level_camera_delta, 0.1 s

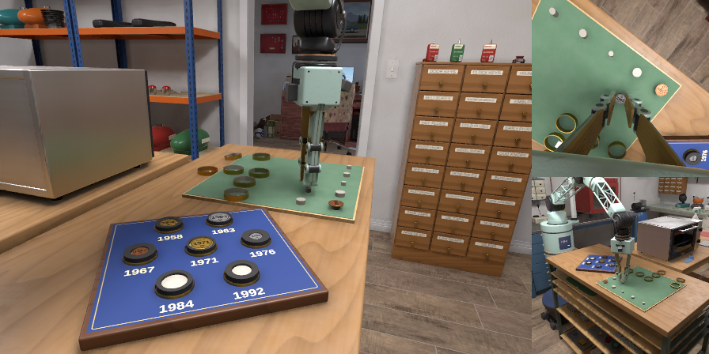R 106 240 754, 0 100 0, 15 0 -99, 24. Base. Camera 1155, 1 31 95, 100 -2 0

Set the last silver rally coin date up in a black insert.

R492478479499508500495 B500500500
